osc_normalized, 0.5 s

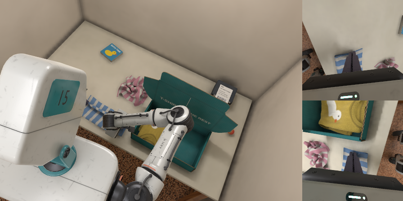R 404 -60 25, 36 -9 -93, -91 16 -37, 3. L 455 180 24, 36 -7 -93, 91 -17 37, 3. Base. Camera -27 -229 1179, 47 6 -88, 32 -94 11

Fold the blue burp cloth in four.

[0.016, 0.001, -0.047, 0.106, 0.450, 0.011, 0.97, 0.014, -0.001, -0.043, 0.080, 0.454, 0.013, 0.93, 0.000, 0.000, 0.000]
